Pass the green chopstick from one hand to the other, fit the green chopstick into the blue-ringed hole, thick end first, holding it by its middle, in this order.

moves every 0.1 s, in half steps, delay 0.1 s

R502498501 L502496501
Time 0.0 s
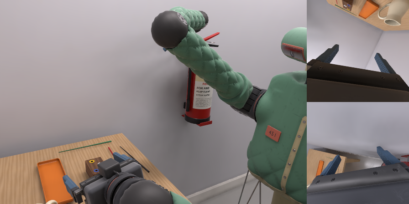C519 R527547592440576526559520578110e518511462 L471584372442519579422513439110e618611293

R496498495
R490500480500500500497 L501498502
R476506461500494500500
R458516441500484500491
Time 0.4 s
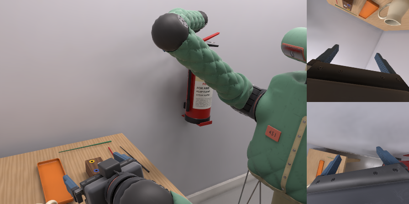C519 R525547588440576525559520578107e518513459 L471584372442519579422513439110e618611293

R445532430502472499500
R438546428504460499489
R437554431504452499500 L503496503
R438556436502450499489
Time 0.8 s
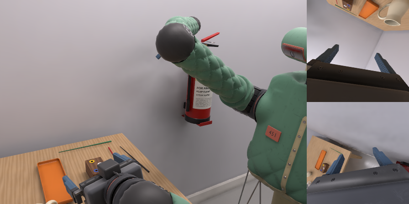C519 R512556573436576512539518591087e522519447 L471584372442519579421513440110e617611293

R437560441502450499500
R436562441504450499489
R433566440504450501500e500536471
R433570440504452501489e496540472
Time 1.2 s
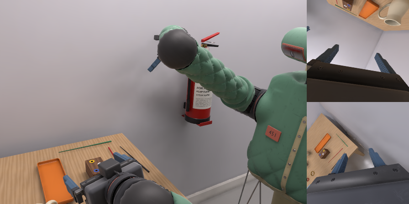C519 R498569559437577490503515599065e523524442 L471584372442519579422513439110e618611293

R434570442504456501500e494546471
R432570442505460503490
R432574442505464503500e500544471
R430578443505468503493e513518473
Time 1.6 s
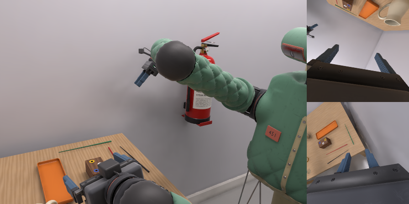C519 R483585545442577474471511595044e522532437 L471584372442519579422513439110e618611293

R427578442505472503500e511528472
R427576442505478503496e501558466
R423580443505482503500e497574461
R425578447505488503500e500572463
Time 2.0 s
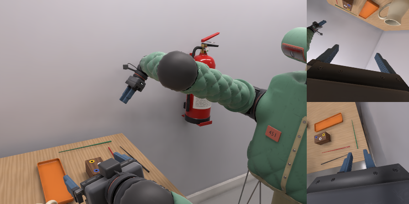C519 R467602532447577466453507588033e523538432 L471584372442519579422513439110e618610293

R424582445505494503500e506574461
R426580446505498505500e509574460
R430580449503502503500e509574464
R434578452503504503500e510568468
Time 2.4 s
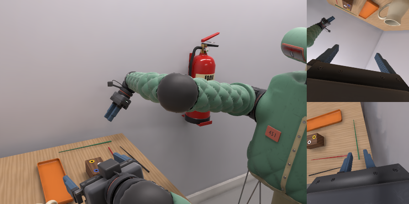C519 R451620519447578466449502586033e524552424 L471584372442519579422513439110e618610293

R443570462503506503500e508556477
R451564468e504520491
R462554477501504502500e500498500
R473544485e498510499
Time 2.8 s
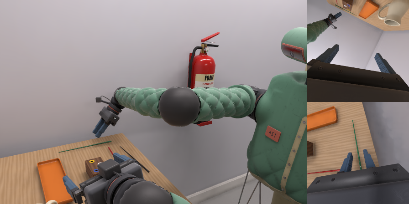C519 R439636510445578469452501588033e525561420 L471584372442519579422513439110e618610293

R482532488
R490522494
R496512499
R499504502
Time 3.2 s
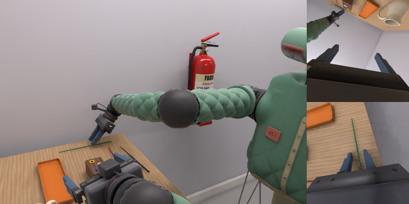C519 R436643508445578470452500588033e525562420 L471584372442519579422513439110e618610293

hold
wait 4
R501496504
hold
R501498504
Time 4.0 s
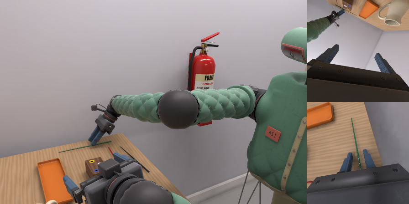C519 R435643508444577470452500588033e525563420 L471584372442519579422513439110e618610293

hold
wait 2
R501502502
R501506502
R502510501
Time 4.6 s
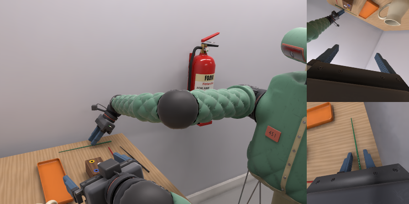C519 R435643508444577470452500588033e524563421 L471584372442519579422513439110e618610293

R502510501
R501508502
R501508502e496510501
R501498502e499508498
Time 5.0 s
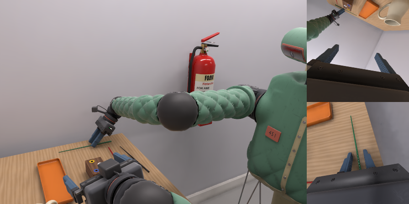C519 R436645508444577470452500588033e524565420 L471584372442519579422513439110e618610293

hold
hold
hold
hold
